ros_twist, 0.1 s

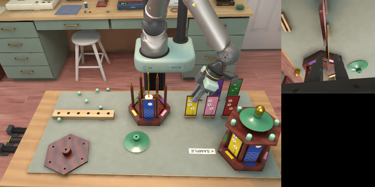R 461 165 133, 1 -42 -91, 100 0 1, 21. Camera 1188 8 820, -74 -6 -67, -5 100 -4

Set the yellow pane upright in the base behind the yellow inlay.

twist: {linear: {x: 0.000, y: 0.000, z: 0.000}, angular: {x: 0.00, y: 0.00, z: 0.00}}
gripper: {position: 0.021}
